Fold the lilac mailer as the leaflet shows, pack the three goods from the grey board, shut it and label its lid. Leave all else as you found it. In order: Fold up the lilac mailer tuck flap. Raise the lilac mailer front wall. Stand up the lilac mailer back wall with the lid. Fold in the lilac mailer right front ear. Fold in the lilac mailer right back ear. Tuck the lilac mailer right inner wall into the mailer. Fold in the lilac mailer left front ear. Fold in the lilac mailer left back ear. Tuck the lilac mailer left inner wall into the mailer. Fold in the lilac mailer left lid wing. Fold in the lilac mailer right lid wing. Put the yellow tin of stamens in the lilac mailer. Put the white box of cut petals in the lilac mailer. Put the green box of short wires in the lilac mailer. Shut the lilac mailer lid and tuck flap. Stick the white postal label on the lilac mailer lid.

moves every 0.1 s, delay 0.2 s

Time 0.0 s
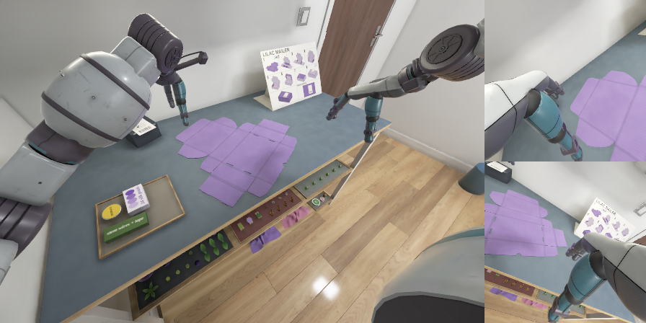C545 R585579368500600500455500589119t521486652i530630654m506630655e627448267 L445579389500600500545500411119t522514652i530370654m506370654e392571282 E473545

hold
R500497500e498496500 L500497500e504503501
R500491500e495488501 L500490500e511506501
R500483500e493480501 L500482500e516504501
R500476500501500500500e492475499 L500475500e518498502
R500473500e492473497 L500472500501500501500e518494502
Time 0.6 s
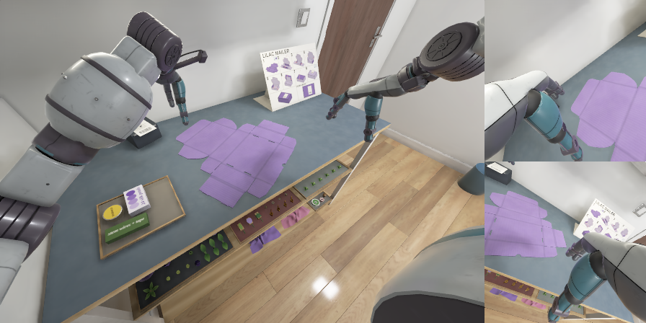C545 R584578368500600500455499589119t521486652i530630654m506630655e625448267 L445578390500600500545500411119t522514652i530370654m506370654e394575283 E473545

R500474500e494474498 L500474500e516490501
R500478500e496476501 L501478499e513488499
R500479500500500501500e497476501 L501479500e512486499
R500479500e496476501 L500478501e513486499
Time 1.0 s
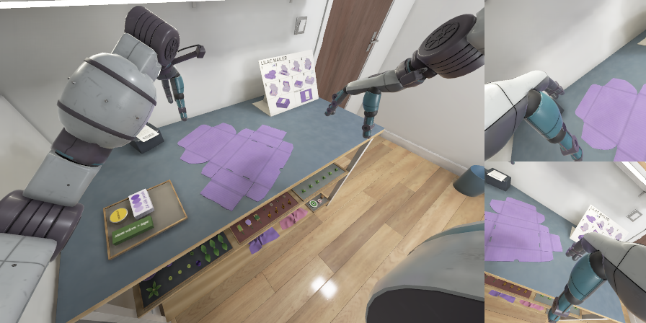C545 R583576371500600501455499589119t521486652i530630654m506630655e621446269 L443576392500600501545501411119t522514652i530370654m506370654e400582286 E473545

R500479500e497477502 L500480500e513486498
R500480500e497476503 L500481499e514487497
R500483500e497477505 L500484500e516489496
R500489500499500499500e499480509 L500491500499500500500e517492494
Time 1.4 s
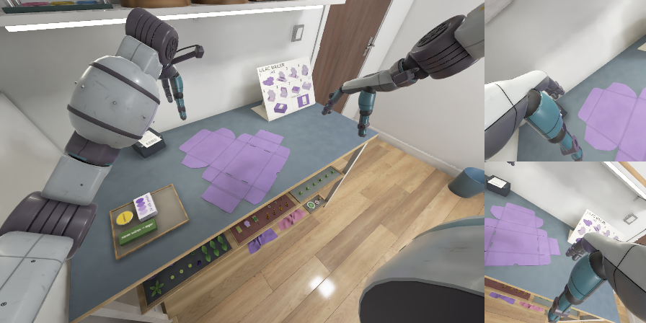C545 R582578374499600501455498589119t521486652i530630654m506630655e618446272 L442577395500600501545501411119t522514652i530370654m506370654e404586288 E473545

R500497500e498488510 L501501500e517501495
R500501501e497496506 L500504501e511506498
hold
R500498500
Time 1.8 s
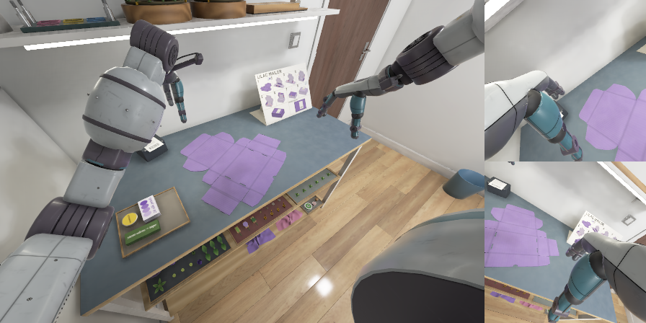C545 R580583377500600500455500590119t521486652i530630654m506630655e615446280 L440583398500600500545500411119t522514652i530370654m506370654e410593289 E473545

hold
L501499499
hold
R500501502
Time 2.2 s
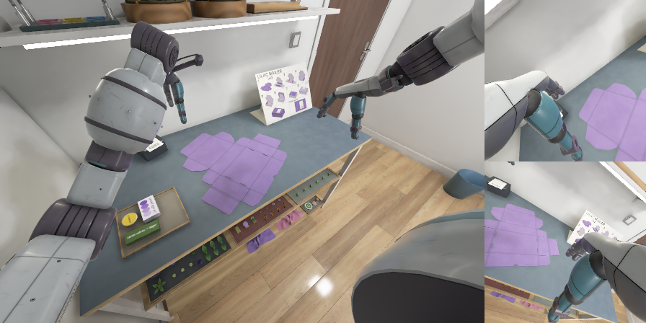C545 R580582377500600500455499589119t521486652i530630654m506630655e615446279 L440583398500600500545500411119t522514652i530370654m506370654e411593290 E473545

R499501503501500500500
R499501503501500501500
R498502503502500501500
R498504504503500501500
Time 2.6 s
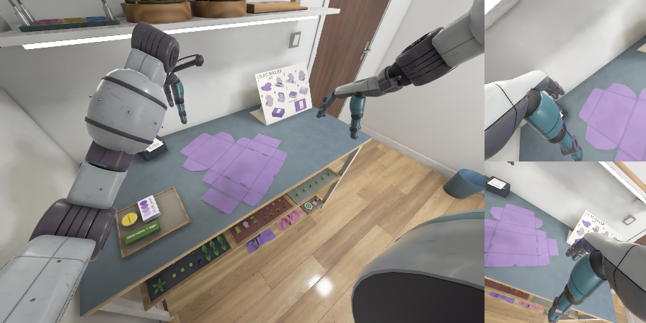C545 R580583377499600501455499589119t521486652i530630654m506630655e617447279 L440583398500600500545500411119t522514652i530370654m506370654e411593289 E473545

R498504505503500501500
R498505507503500502500
R497505508504500502500
R496506509504500502500
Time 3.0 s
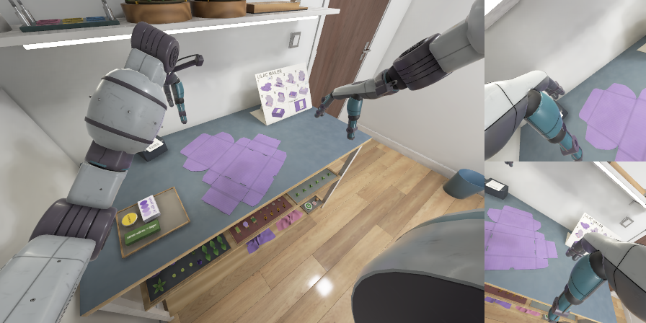C545 R579585380497600505455494589119t521486652i530630654m506630655e622452280 L440583398500600500545500411119t522514652i530370654m506370654e411593289 E473545

R495506509504501502500
R494507509505501502500
R493508510505501502500
R493508511505501502500e524527504
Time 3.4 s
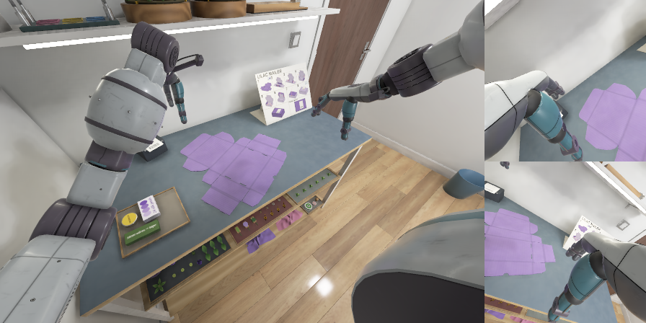C545 R577587384495599512457487589119t521486652i530630654m506630655e630459281 L440583398500600500545500411119t522514652i530370654m506370654e411593289 E473545

R493508511505501502500e525530503
R492509511505501502500e525532504
R490509511505501502500e524534505
R489509511505502502500e523536506
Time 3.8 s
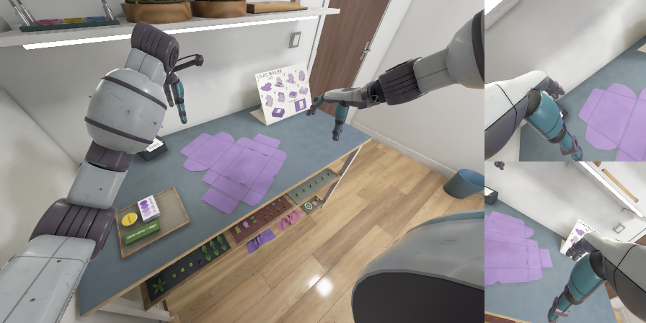C545 R574591389492598518459480589119t521486652i530630654m506630655e640471284 L440583398500600500545500411119t522514652i530370654m506370654e410593289 E473545

R487509511505502502500e522539506
R486508511505502501500e521541507
R486509511505502501500e519543508
R484509510504502502500e517544509
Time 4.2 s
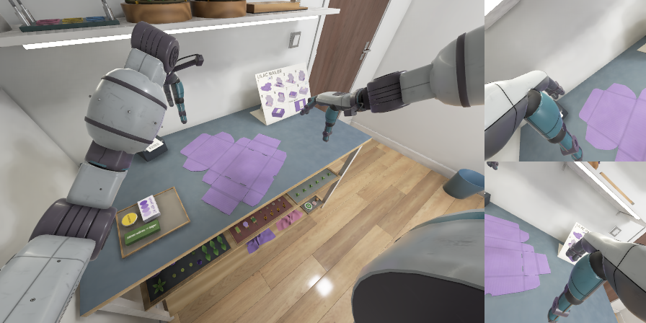C545 R568595394490596525462473588119t521486652i530630654m506630655e649487287 L440583398500600500545500411119t522514652i530370654m506370654e411593289 E473545

R483510509504502502500e514546510
R482508509504502501500e512546510
R480508509503502501500e509548512
R479507508502502501500e507548512
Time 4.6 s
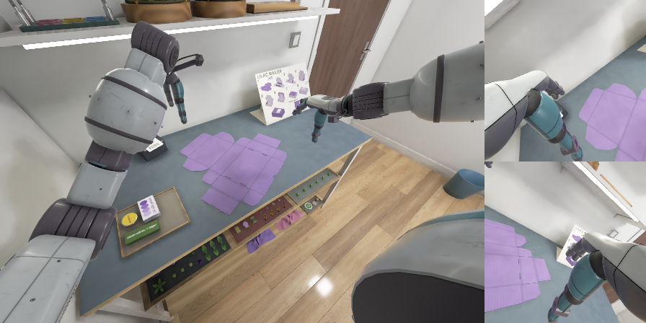C545 R562598398489595530465468588119t521486652i530630654m506630655e654501290 L440582398500600500545500411119t522514652i530370654m506370654e410592289 E473545

R478508506501502501500e505548512
R477507505501502500500e502547513
R476506504501502500500e498546514
R475506503
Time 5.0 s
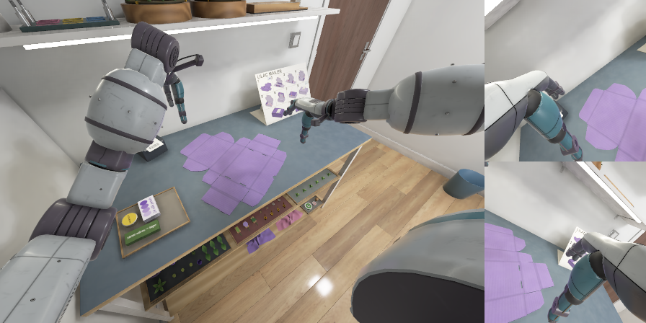C545 R552603402489594532468466588119t521486652i530630654m506630655e657527297 L440583399500600500545500411119t522514652i530370654m506370654e410593289 E473545

R474506502500501500500
R474503502499501500500
R473504500
R473503499499499500500
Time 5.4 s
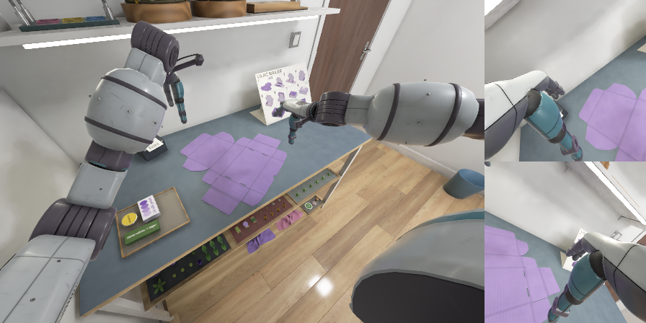C545 R541604403489594532470467589119t521486652i530630654m506630655e654546303 L440582398500600500545500411119t522514652i530370654m506370654e411592289 E473545

R474502498498499499500
R474502497498499499500
R474502496498499499500
R475501495497499499500e481532513
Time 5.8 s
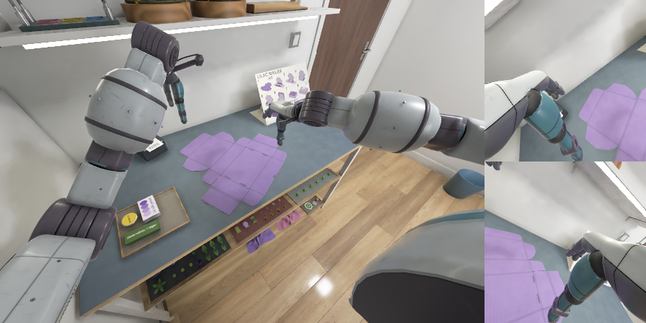C545 R531605402490595529469469590119t521486652i530630654m506630655e649559308 L440582398500600500545500411119t522514652i530370654m506370654e410592289 E473545

R476500495497498499500e479531513
R477499495497497499500e479528512
R477499494497497499500e479526511
R479498494498498499500e479523510
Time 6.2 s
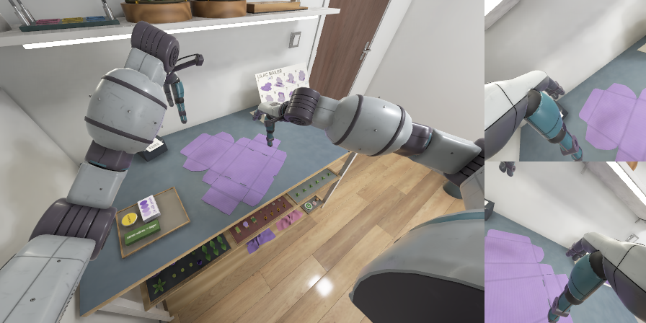C545 R519606399490597524465474590119t521486652i530630654m506630655e638576315 L440582398500600500545500411119t522514652i530370654m506370654e411592289 E473545

R480499493498498498500e480521510
R481498493498497498500e480519509
R483498494498497499500e482517508
R485497494498498499500e483514507
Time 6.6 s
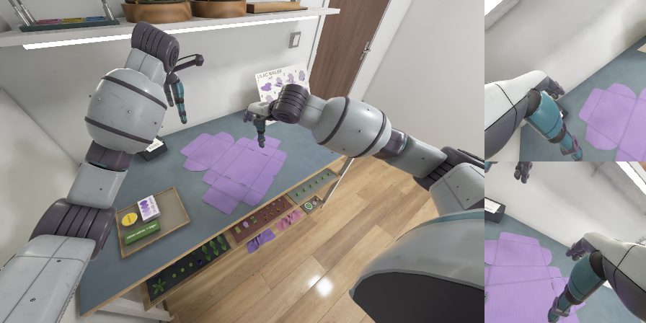C545 R511605397491597521462477590119t521486652i530630654m506630655e631584319 L440583398500600500545500411119t522514652i530370654m506370654e411592290 E473545

R486498494498498499500e484513506
R488497495498498500500e486510505
R490499495498498499500e489509505
R492498496e490508504
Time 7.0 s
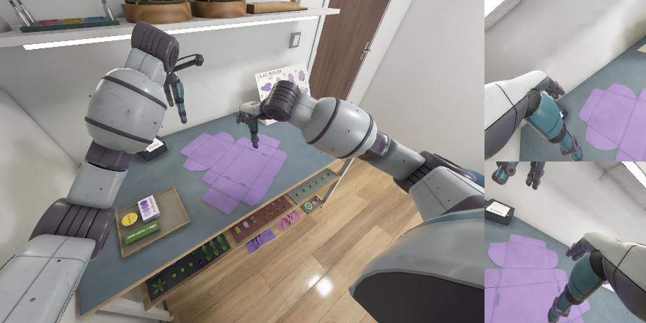C545 R504605394492598517458481589119t521486652i530630654m506630655e623592322 L440583398500600500545500411119t522514652i530370654m506370654e411593290 E473545

R494498498500499500500e492506503
R495499498499499500500e495504502
hold
hold
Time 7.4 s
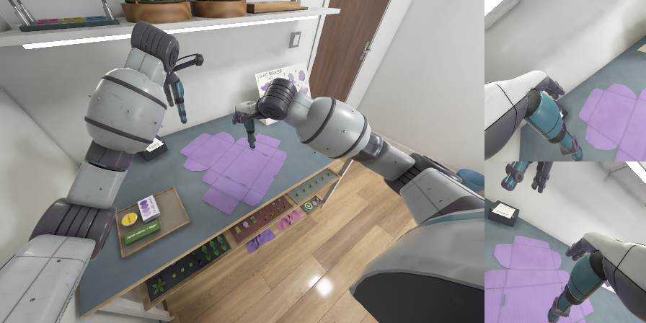C545 R501604392492598516456483588119t521486652i530630654m506630655e619594323 L440583398500600500545500411119t522514652i530370654m506370654e411593289 E473545

R500501499
hold
hold
hold
Ri499500500m500494500
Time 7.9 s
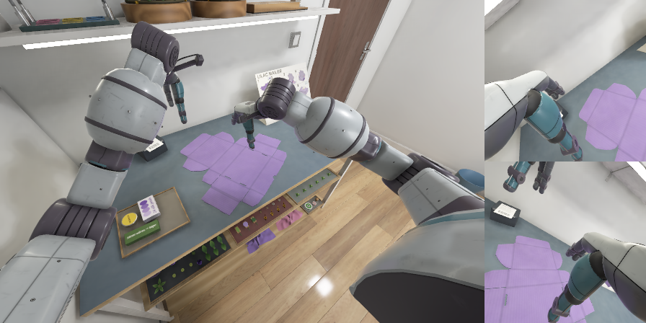C545 R501604392492599515456483588119t521486652i530630654m506630655e619594324 L440582398500600500545500411119t522514652i530370654m506370654e411592289 E473545

Ri496500500m500465495
Ri494500499m501435470
Ri493500499m502436449
Rm503462447
Rm502487467
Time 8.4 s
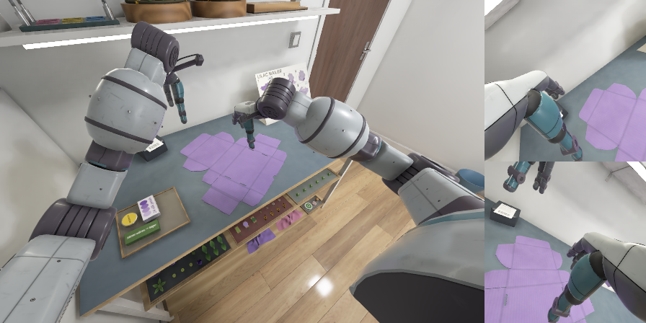C545 R501604392492599515456483588097t521486652i525629653m506578638e619594324 L440582398500600500545500411119t522514652i530370654m506370654e411592289 E473545

hold
Rm500499496
hold
hold
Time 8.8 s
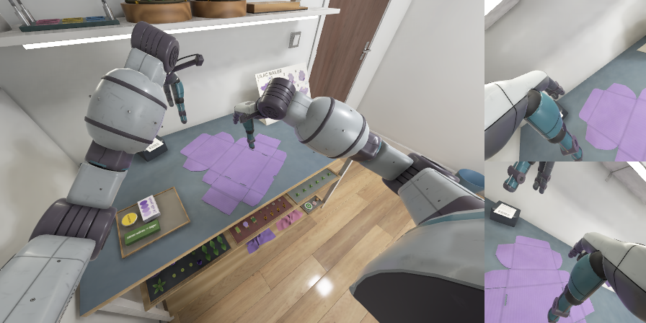C545 R501604392492599515456483588086t521486652i522630653m508555593e619594324 L440582398500600500545500411119t522514652i530370654m506370654e411592289 E473545

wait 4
B499498500
B498495501
B498492501
B497489501
B495486502
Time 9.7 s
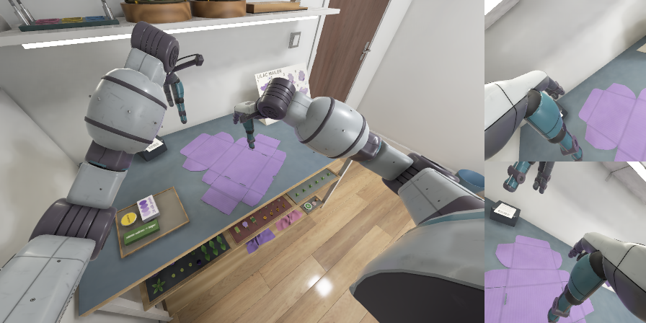C545 R501604392492599515456483588086t521486652i522630653m508555593e619594324 L440582398500600500545500411119t522514652i530370654m506370654e411592290 E473545

B494483503
B494480503
B493478503
B492475503
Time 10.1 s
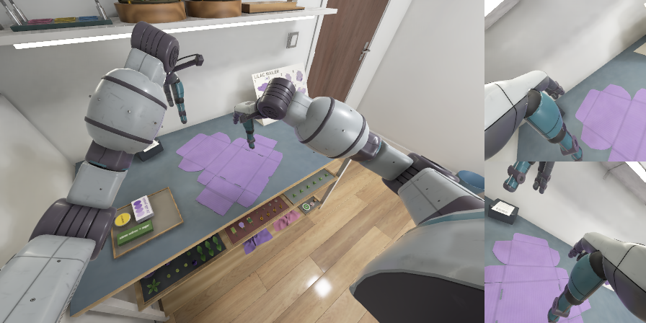C545 R501603392492599515456483588086t521486652i522630653m508555593e619594324 L440582398500600500545500411119t522514652i530370654m506370654e411593290 E473545

B491473504
B490471504
B489469504
B489467504
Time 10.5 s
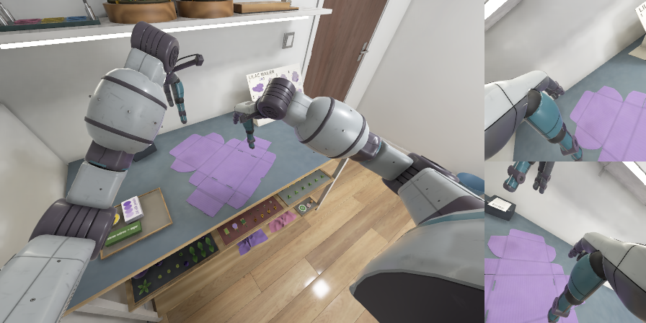C545 R501604392492599515456483588086t521486652i522630653m508555593e618594323 L440583398500600500545500411119t522514652i530370654m506370654e409592289 E473545

B489465505
B488463505
B488462505
B488462505
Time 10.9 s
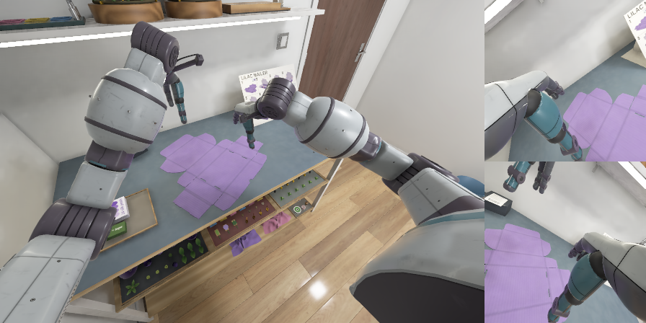C545 R501604392492599515456483588086t521486652i522630653m508555593e619594324 L440582398500600500545500411119t522514652i530370654m506370654e411592289 E473545

B487461506
B487461506
B487461505
B487461505
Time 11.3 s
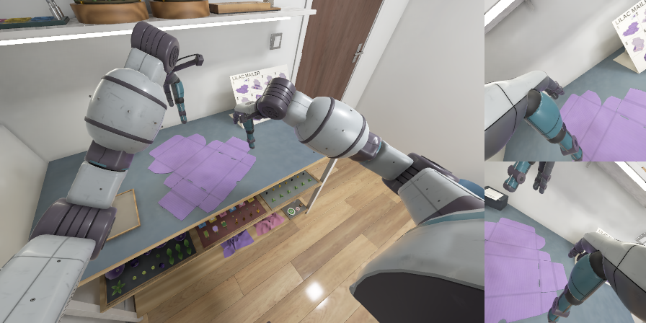C545 R501604392492599515456483588086t521486652i522630653m508555593e617594323 L440582398500600500545500411119t522514652i530370654m506370654e409592289 E473545

B487461505
B487461506
B488462505
B488463505
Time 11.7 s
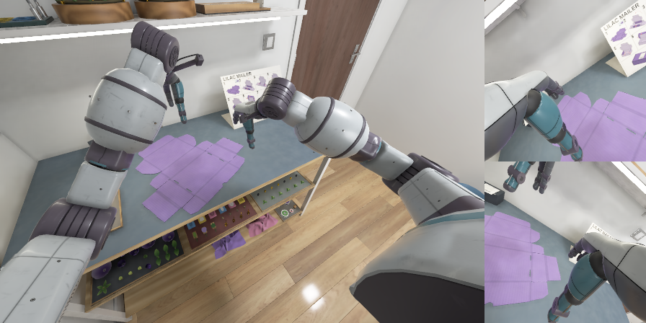C545 R501604392492599515456483588086t521486652i522630653m508555593e617594323 L440582398500600500545500411119t522514652i530370654m506370654e408593289 E473545

B488465505
B489466505
B490468504
B490470504
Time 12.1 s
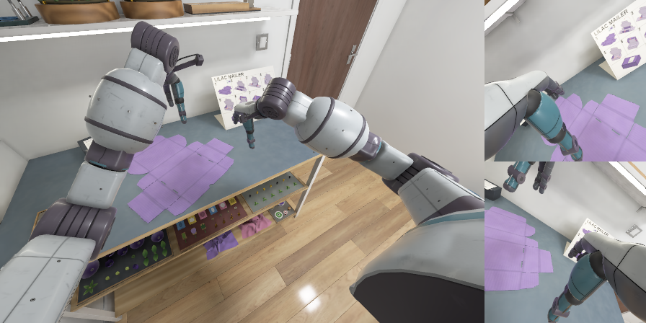C545 R501604392492599515456483588086t521486652i522630653m508555593e619594324 L440582398500600500545500411119t522514652i530370654m506370654e410593289 E473545

B491472504
B492475504
B492477503
B493480502
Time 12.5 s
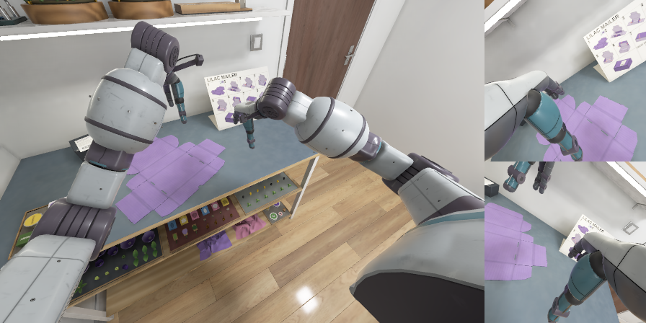C545 R501604392492599515456483588086t521486652i522630653m508554593e617594323 L440582398500600500545500411119t522514652i530370654m506370654e409593289 E473545

B494482502
B495485502
B496488502
B497491501
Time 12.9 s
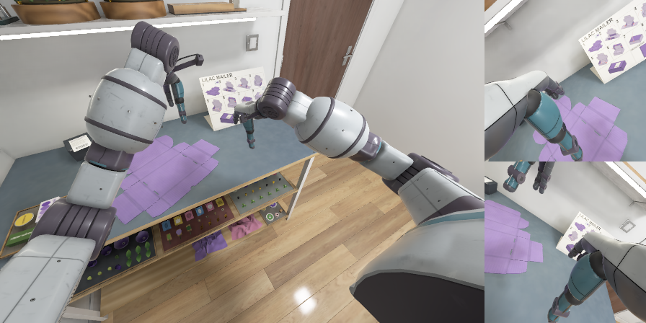C545 R501604392492599515456483588086t521486652i522630653m508554593e619594324 L440582398500600500545500411119t522514652i530370654m506370654e410592289 E473545

B498494501
R499500500
hold
hold
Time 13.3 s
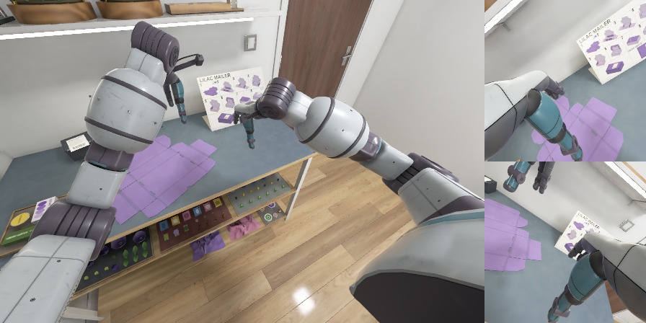C545 R501604392492599515456483588086t521486652i522630653m508555593e618594324 L440582398500600500545500411119t522514652i530370654m506370654e410592289 E473545

hold
E509500
E532500
E562499
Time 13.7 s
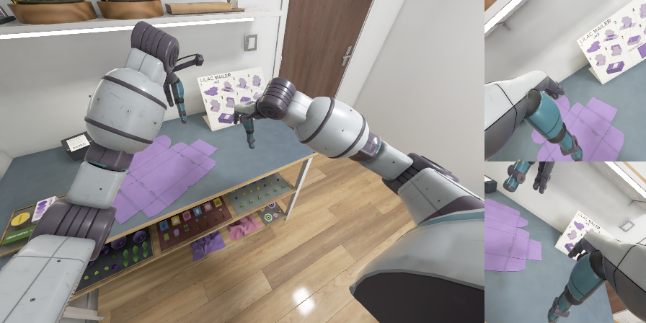C545 R502604392492599515457483589086t521486652i522630653m508554593e620594323 L442582399500600500544500410119t522514652i530370654m506370654e411592290 E473545

E586499
E592499
E575499
E546499
